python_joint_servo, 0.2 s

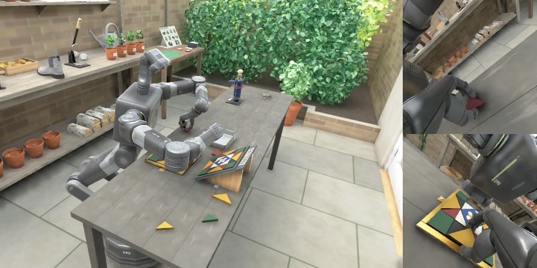R joints 101 42 -95 110 133 -89 -95, 321 -129 33, -12 4 -99, -94 32 13, 38, tips 16 19 124, 24 72 126, 6 72 125, -10 43 56, -22 42 51. L joints 102 47 -96 129 121 -104 -117, 267 207 24, 0 0 -100, 92 -38 0, 22, tips 15 -26 124, 25 -62 125, 6 -64 125, -10 -40 61, -21 -40 55. Torso joints 182. Base. Camera 453 -1288 823, -5 87 -48, 99 10 7
right.servo_j([1.756, 0.736, -1.659, 1.919, 2.330, -1.558, -1.666])
right.gripper.move(0.038)
right.move_thumb(0.016, 0.019, 0.124)
right.move_index(0.024, 0.072, 0.126)
right.move_middle(0.006, 0.072, 0.125)
right.move_ring(-0.010, 0.043, 0.056)
right.move_little(-0.022, 0.042, 0.051)
left.servo_j([1.776, 0.816, -1.669, 2.250, 2.117, -1.822, -2.045])
left.gripper.move(0.022)
left.move_thumb(0.015, -0.026, 0.124)
left.move_index(0.025, -0.062, 0.125)
left.move_middle(0.006, -0.064, 0.125)
left.move_ring(-0.010, -0.040, 0.061)
left.move_little(-0.021, -0.040, 0.055)
torso.move(0.182)
base.move(0.000, 0.000, 0.000)

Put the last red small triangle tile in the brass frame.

right.servo_j([1.757, 0.734, -1.658, 1.916, 2.332, -1.561, -1.667])
right.gripper.move(0.042)
right.move_thumb(0.016, 0.016, 0.124)
right.move_index(0.024, 0.074, 0.126)
right.move_middle(0.006, 0.074, 0.125)
left.servo_j([1.831, 0.849, -1.641, 2.194, 2.223, -1.790, -1.932])
left.gripper.move(0.007)
left.move_thumb(0.017, -0.041, 0.120)
left.move_index(0.023, -0.054, 0.123)
left.move_middle(0.006, -0.057, 0.122)
left.move_ring(-0.010, -0.040, 0.058)
left.move_little(-0.021, -0.041, 0.053)
